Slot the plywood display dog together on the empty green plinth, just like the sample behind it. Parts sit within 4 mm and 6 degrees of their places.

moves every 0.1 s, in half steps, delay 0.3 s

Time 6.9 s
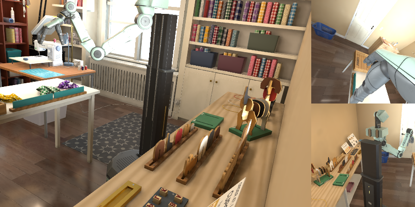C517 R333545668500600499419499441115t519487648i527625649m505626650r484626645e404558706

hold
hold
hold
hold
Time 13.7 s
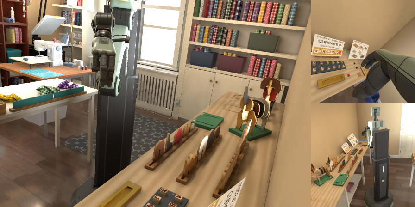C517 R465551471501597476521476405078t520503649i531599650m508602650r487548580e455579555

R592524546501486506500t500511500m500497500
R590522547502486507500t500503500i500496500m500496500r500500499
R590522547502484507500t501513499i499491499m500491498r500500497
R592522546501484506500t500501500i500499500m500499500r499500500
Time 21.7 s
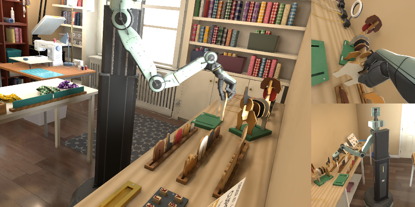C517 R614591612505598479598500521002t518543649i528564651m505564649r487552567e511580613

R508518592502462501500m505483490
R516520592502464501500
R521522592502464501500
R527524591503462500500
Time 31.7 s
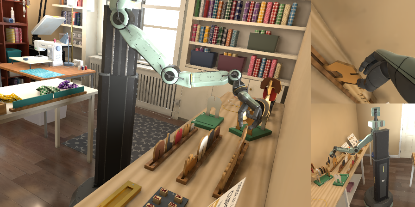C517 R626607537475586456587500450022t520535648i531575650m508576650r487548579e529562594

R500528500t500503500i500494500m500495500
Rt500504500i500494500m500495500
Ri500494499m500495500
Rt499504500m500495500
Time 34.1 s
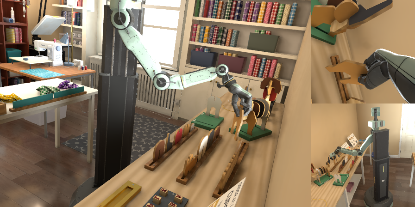C517 R628600571500586449600500499002t520542648i531563650m511564649r486552567e517576605

R474502580502462501500
R469506580502464501500
R464510579502464501500
R462510580500462500500
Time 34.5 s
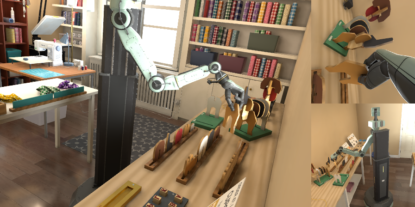C517 R624599589514586451596500528002t520542648i531563650m511564649r486552567e510581609

R462510580500462500500t505536483m495484491
R463512578502464501500
R463512578502464501500
R463512578502462501500
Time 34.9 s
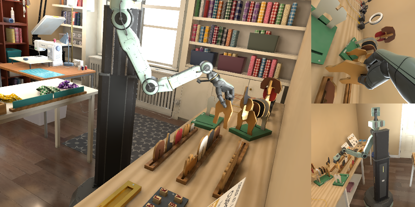C517 R617601606527586457585500553002t520542648i531563650m511564649r486552567e500586612

R461512577502462501500
R463510575502464501500
R465512572502466501500
R473516556502474501500
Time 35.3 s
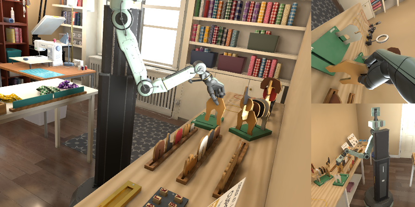C517 R609603623538586466566500575002t520542648i531563650m510564649r486552567e493590614

R485524534502482501500
R495520516
hold
hold
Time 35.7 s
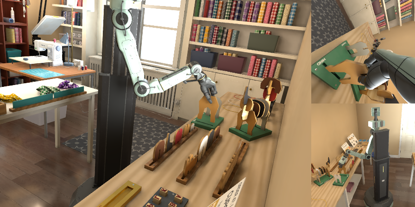C517 R603607636544586474550500586002t520542648i531563650m510564649r486552567e489591616

R498500499
hold
hold
R500504500503500500500
R500510500506500499500
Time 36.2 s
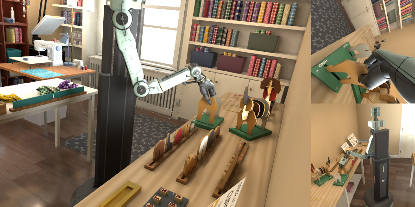C517 R603608636544586475550500587002t520542648i531563650m510564649r486552567e488592616

R500512500508500499500
R501512498507500498500
hold
hold
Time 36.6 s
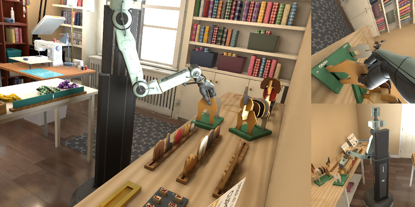C517 R603610637544587478550497587002t520542648i531563650m510564649r486552567e487592615

hold
hold
R499500502t506536483i496481491m497483490
R499504502
R499508502i494483492m498483491
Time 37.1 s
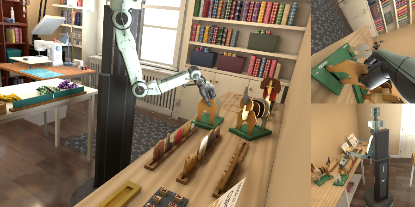C517 R603611637545587479550495587002t520542648i531563650m510564649r486552567e487592615

R500512500t508537483i491487494m503485492
R498514499
R497520500i494482492m499483491
R497528500m495482489
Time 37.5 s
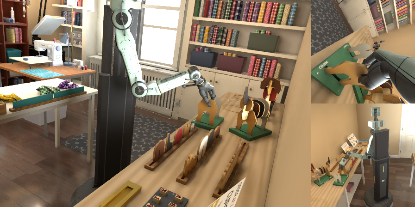C517 R603612637545587479550495587002t518542648i532563650m507565650r486552567e486592615

R496534499500500503500
R498534496t508535485i499480491m496483491
hold
hold
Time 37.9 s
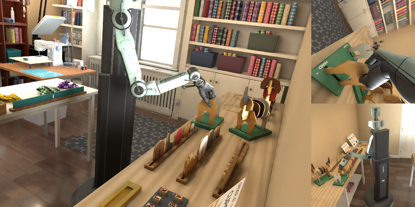C517 R603613637546586480549494587002t515543647i526564650m508565649r486552567e485593615

R502528494
R502524494
R503510497502502501500
R501496498503500500500
R497494497507502495500
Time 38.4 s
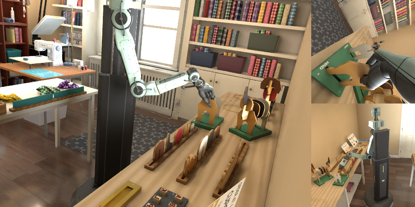C517 R603614638546586480549494587002t512543647i523563650m502565649r486552567e485593615

R493494497511504493500
R491494498t509536484m505485491
R494496501504500498500
R500500500501500498500
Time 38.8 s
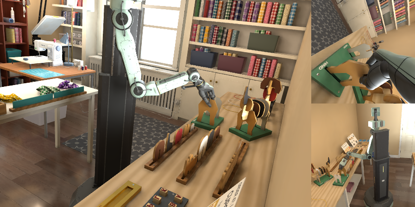C517 R602613637547586482550490586002t514542647i523564650m502564649r486552567e482594614

hold
Rm496484490
R503496500497498503500
R504494501495498506500
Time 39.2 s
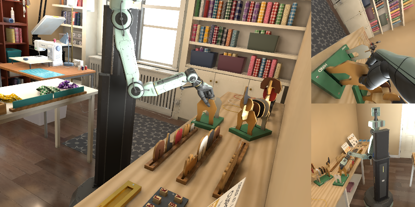C517 R602613637549586484550487585002t516542648i524563650m511564649r486552567e481594614

R504498501492498507500
R504500501493496505500
R503500500
R500500500499500502500
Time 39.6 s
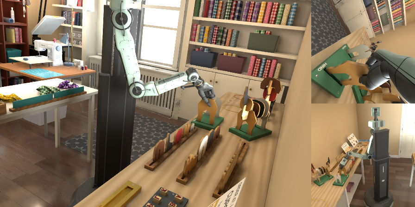C517 R602612637546587482550491586002t515542648i524563650m508564649r486552567e484593615

hold
R500498500
R500498500502500501500
R497500500504502501500
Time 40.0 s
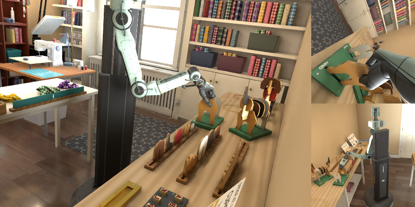C517 R603612637545587480549494587002t515542648i524563650m508564649r486552567e486592615

R497500500504502501500
R497498500
R497498500502502501500
Ri502479490
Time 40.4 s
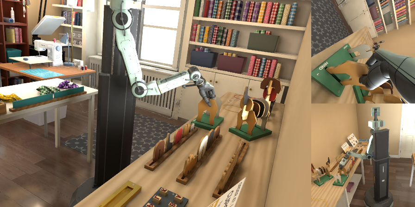C517 R602613637544588482550493587002t515542648i524563650m508564649r486552567e486593615

R500500500500500500500
hold
R498502499t508537483i498483492m498482490
hold
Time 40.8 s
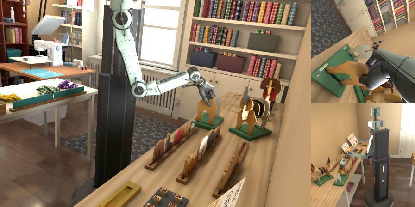C517 R602612637544588482550492586002t516542648i527563650m509565649r486552567e486593615

R498504499498500499500
R501504498i499480491m503487493
R501504498i500479490m504489494
R500504500
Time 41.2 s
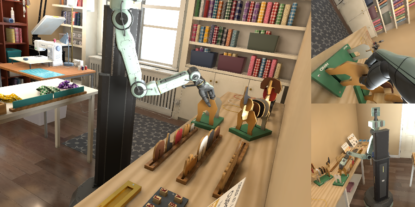C517 R602613637544588482550493586002t515543647i526564650m503564649r486552567e485593615

Rm500485492
R496506502
R497506500i501478490
R500508500m503487494
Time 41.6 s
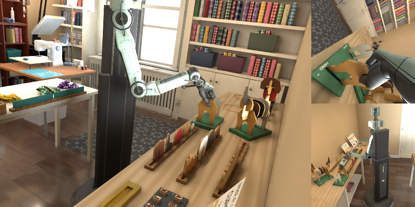C517 R602613637544588482550493586002t516543647i524565650m507565649r486552567e485593615

hold
Ri494484493m502486493
Rt509537483i492486494m499483490
hold
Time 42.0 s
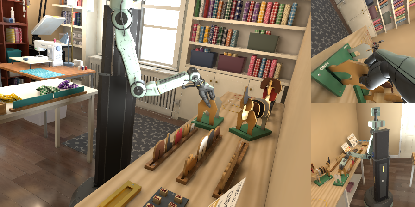C517 R602613637545587482550492586002t515543647i535562650m506565649r486552567e485593615

Rt510535485i494484493m500484492
R503500500500502500500t510532486i495484493m502488494
R503494500500504500500t510530488i495485494m502489495
R503494500499508502500t509528489i495486494m500488494
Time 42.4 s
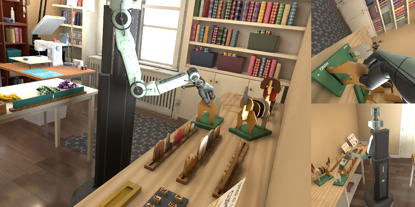C517 R602613637545587482550492586002t515543647i532563650m504565649r486552567e485593615

R502492501499510502500t509527489
Rt509526490i495486494
Rt509525490
Rm500488494
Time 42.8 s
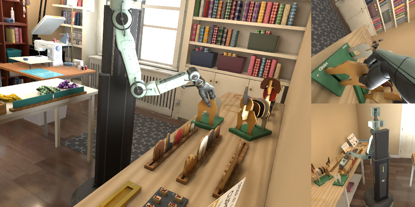C517 R603613637543588479554493584002t516543647i533564650m507566650r486552567e485593615

Rt510525491
hold
R498500499501496498500t509524491
R497500497504492498500
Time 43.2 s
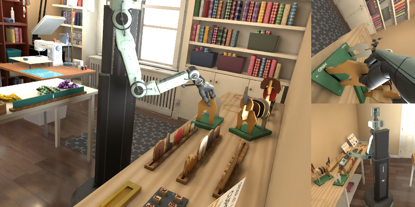C517 R603612637543588479555493583003t517543647i531564651m507566650r486552567e485593615

R495500496505492497500
R497500497505492497500
hold
hold
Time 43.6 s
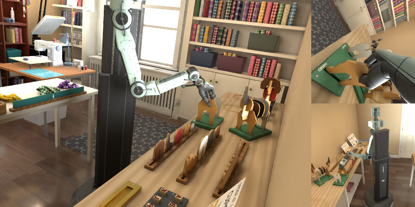C517 R602612637545587482552491585003t517543648i531564651m507565650r486552567e484593614

hold
R500500500499498502500t510525491i496485494m500489495
R502502501497496500500
R502504501
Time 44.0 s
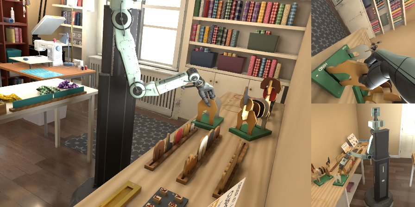C517 R602612637546587485550489586003t517543648i531564651m507565650r486552567e484593614

R500504500
R498504499
R500506500i496483493
R500508500
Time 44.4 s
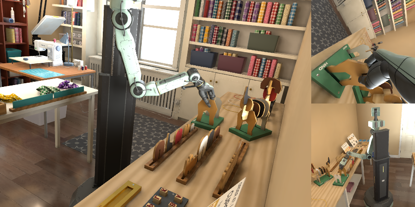C517 R603613637547587484548490587003t518543648i531565651m507565650r486552567e484593614

hold
R500510500
R500512500
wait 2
R503502497502498504500
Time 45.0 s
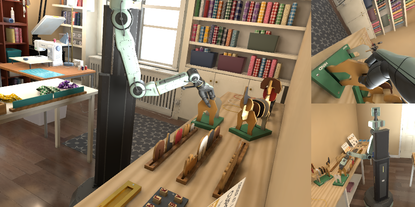C517 R602613637547587484548490587003t518543648i530565651m507565650r486552567e484593614

R507492495502496507500
R509490495502494510500
R509492495502494510500
R505494497
hold
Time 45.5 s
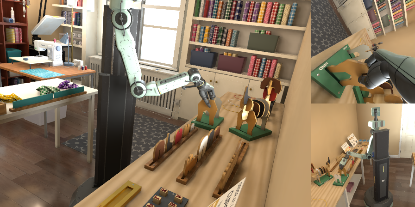C517 R603612636545588486546490588003t519543648i530565651m507565650r486552567e488592613

Rt508525490m500491495
hold
hold
R501498498500498503500
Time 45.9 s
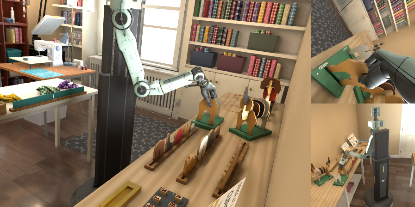C517 R604612636542590488545491589003t519543648i530565651m507565650r486552567e490591613

R500498497499494504500
R501502498
R500506500
R500506500
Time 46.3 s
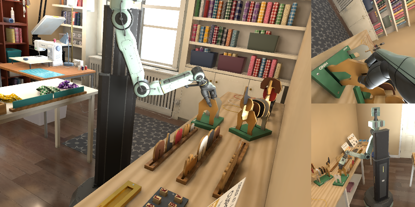C517 R604611636541591488544492589003t520543648i530565651m508565650r486552567e492590613

R498506499
hold
hold
hold
